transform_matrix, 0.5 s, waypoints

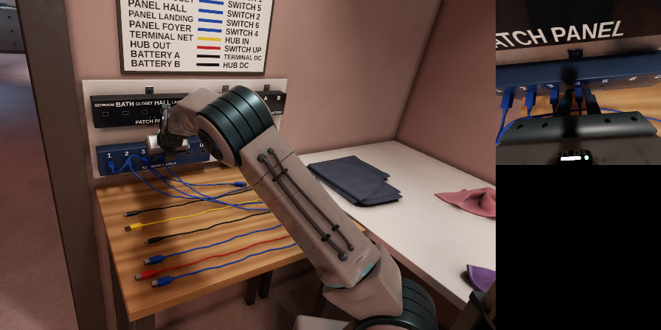R 591 -526 111, 38 -57 -73, -83 -56 1, 24. Base. Camera 300 335 555, 2 -89 -45, -99 -8 11
matrix: 0.414 -0.827 0.380 0.591 -0.599 -0.562 -0.570 -0.526 0.685 0.008 -0.728 0.111; gripper: 0.024
base: 0.000 0.000 0.000

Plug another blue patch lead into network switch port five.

matrix: 0.408 -0.827 0.387 0.582 -0.595 -0.562 -0.574 -0.512 0.692 0.004 -0.722 0.123
